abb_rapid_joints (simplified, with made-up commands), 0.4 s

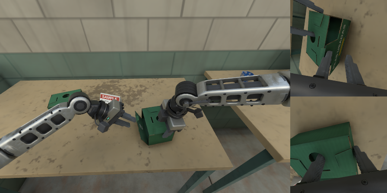R joints 93 29 -109 109 -98 59 155, 410 -41 78, 11 21 -97, -95 -26 -17, 61. L joints 27 47 -37 117 75 -63 62, 414 98 92, 22 -68 -70, -22 67 -71, 29. Torso joints 409. Base. Camera 124 8 490, 75 7 -65, 9 -100 0
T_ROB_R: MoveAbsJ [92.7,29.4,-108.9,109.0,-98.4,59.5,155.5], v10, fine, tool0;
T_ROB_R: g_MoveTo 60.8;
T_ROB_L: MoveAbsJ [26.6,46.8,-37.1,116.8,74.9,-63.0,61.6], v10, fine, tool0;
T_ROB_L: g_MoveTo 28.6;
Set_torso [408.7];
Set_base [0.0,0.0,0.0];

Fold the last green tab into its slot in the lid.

T_ROB_R: MoveAbsJ [93.2,29.0,-109.8,108.8,-98.3,58.9,155.7], v10, fine, tool0;
T_ROB_R: g_MoveTo 51.3;
T_ROB_L: MoveAbsJ [33.6,36.7,-42.6,112.9,67.3,-66.9,68.3], v150, fine, tool0;
T_ROB_L: g_MoveTo 28.7;
Set_torso [406.6];
